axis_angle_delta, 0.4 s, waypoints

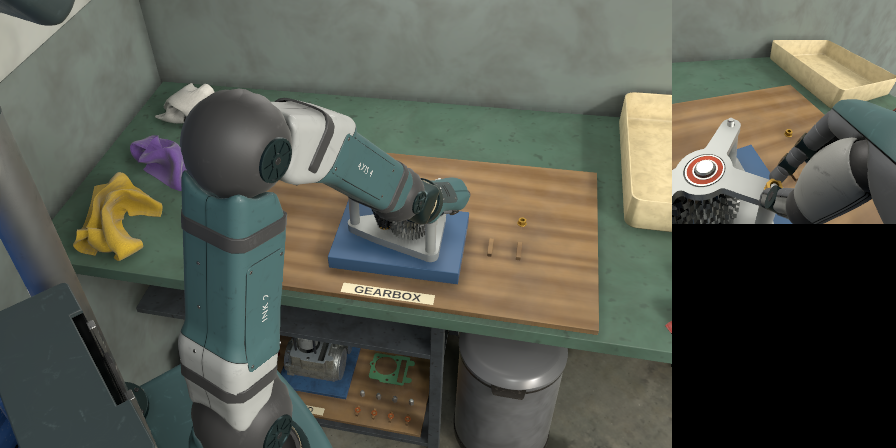R 509 202 141, 11 47 -88, 98 -20 2, 0, tips 15 36 124, 16 57 125, 6 44 64. Base. Camera -69 -478 930, 37 64 -67, 83 -55 -7

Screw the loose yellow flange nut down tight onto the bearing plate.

position: 0.0 0.0 0.0; rotation: 0.57 0.49 -0.66 1.0; thumb: 0.3 1.6 -0.6; index: 0.3 -1.6 -0.7; middle: 0.0 0.0 -0.1
